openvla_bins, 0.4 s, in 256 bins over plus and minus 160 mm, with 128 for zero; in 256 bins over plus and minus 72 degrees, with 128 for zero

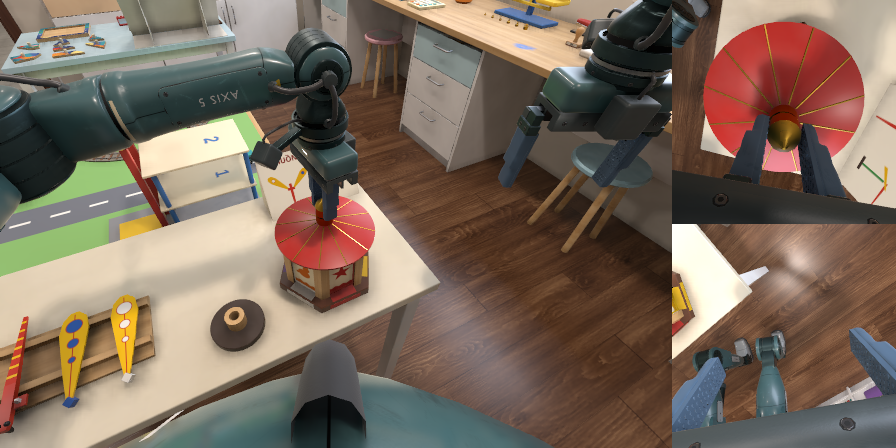R 272 -60 395, -1 68 73, 100 -1 2, 110. L -19 -29 501, 1 69 73, -51 -62 60, 27. Base. Camera 1260, 0 -68 -73

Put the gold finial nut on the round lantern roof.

128 128 128 128 128 128 255 128 128 128 128 128 128 97 128 128 128
